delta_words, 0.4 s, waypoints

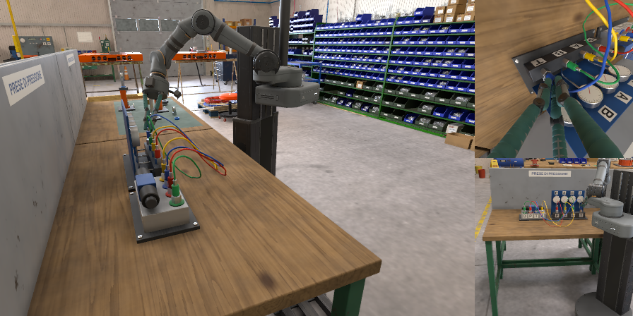R -344 309 1121, -9 81 -58, 81 -28 -52, 11. Base. Camera 432, 0 36 93, 100 1 0

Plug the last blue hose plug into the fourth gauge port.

R right 1 down 21 tipaway 1 close 5
